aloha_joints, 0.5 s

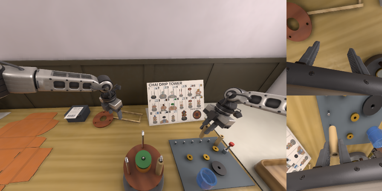R joints 93 42 -110 74 -62 72 -91, 502 -221 138, -14 30 -94, -90 -43 0, 19. L joints 107 51 -120 100 -88 66 27, 483 260 163, 14 0 -99, -35 -94 -5, 67. Torso joints 456. Base. Camera 127 19 550, 82 18 -54, 21 -98 0
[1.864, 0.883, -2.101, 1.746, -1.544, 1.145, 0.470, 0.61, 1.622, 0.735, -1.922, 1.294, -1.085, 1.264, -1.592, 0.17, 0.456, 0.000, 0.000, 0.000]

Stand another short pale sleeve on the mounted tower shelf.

[1.862, 0.883, -2.101, 1.747, -1.545, 1.144, 0.471, 0.61, 1.792, 0.749, -1.916, 1.691, -1.091, 1.235, -1.250, 0.10, 0.457, 0.000, 0.000, 0.000]
